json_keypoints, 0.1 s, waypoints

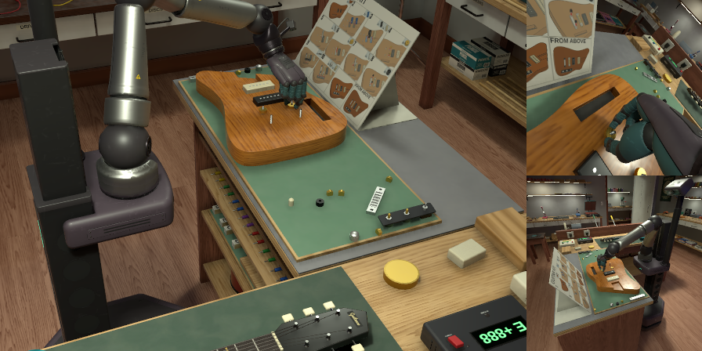R 537 115 928, 0 -1 -100, 40 -91 1, 6, tips 14 32 124, 16 62 125, 7 44 68, -10 40 60, -21 40 55. Base. Camera -184 -1321 1831, 33 74 -58, 92 -39 2
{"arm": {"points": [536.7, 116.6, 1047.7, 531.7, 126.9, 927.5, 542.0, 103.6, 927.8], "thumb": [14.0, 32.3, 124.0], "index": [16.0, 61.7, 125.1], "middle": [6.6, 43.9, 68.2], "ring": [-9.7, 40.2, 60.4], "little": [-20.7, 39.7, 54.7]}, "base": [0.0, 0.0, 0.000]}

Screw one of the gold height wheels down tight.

{"arm": {"points": [536.8, 116.6, 1046.5, 533.8, 124.6, 926.4, 539.3, 105.4, 926.6], "thumb": [17.1, 49.2, 118.5], "index": [18.5, 45.4, 119.4], "middle": [6.6, 43.8, 67.1], "ring": [-9.8, 40.2, 59.1], "little": [-20.7, 39.2, 53.6]}, "base": [-0.4, -0.3, 0.000]}
